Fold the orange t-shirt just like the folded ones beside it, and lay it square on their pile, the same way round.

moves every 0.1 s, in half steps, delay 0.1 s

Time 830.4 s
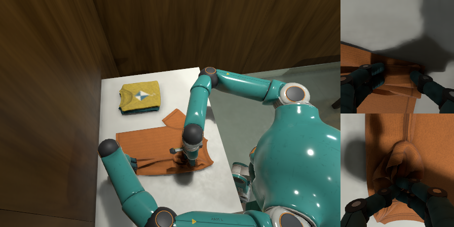C559 R514706320500600500475500597000t500496642i512506645m488503644e536658391 L443710308500600500403500475040t500529645i512472646m488472646e490639251

R499478503t500515492i500485493 L495502519
R498478504 L495502519
R498480504497500499500 L496500516
R497482507495500499500t500515491m500488494 L497500511
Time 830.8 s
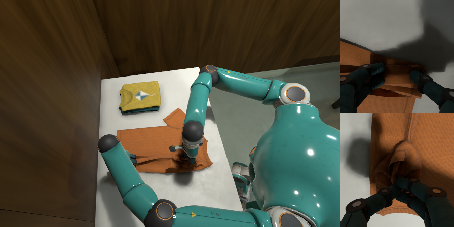C559 R513702321500600500475500597000t500497642i512506645m488503644e536656391 L442710312500600500403500475040t500529645i512472646m488472646e490640256

R497484507495500499500m500487494 L498500508
R497484507492500498500 L500490504
R497484507492500498500e509492518 L502476503
R497486507492500498500t500516491i500485492 L505464504
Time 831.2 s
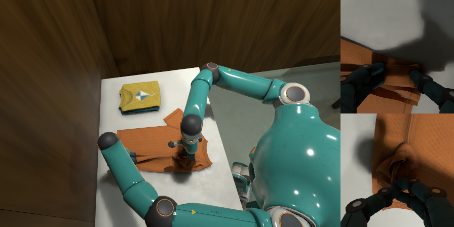C559 R513698322501600494475506597000t500497642i512506645m488503644e537655394 L442708314500600500403500475040t500529645i512472646m488472646e490640258

R497486507492500498500 L508456505
R499490505492500498500 L508452505
R499492505493500497500i500484492 L507452508
R498494504495500499500 L506462506
